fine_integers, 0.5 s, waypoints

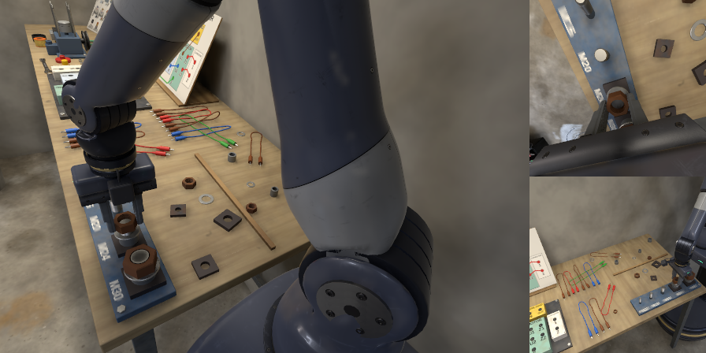R 419 132 79, 0 0 -100, -12 -99 0, 35. Base. Camera 14 225 483, 55 -59 -59, -65 -75 15
41867,13202,7884,31331,-1965,3,3527,0,0,0

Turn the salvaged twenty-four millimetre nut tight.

41877,13197,7925,25655,-18219,45,0,-1,1,2
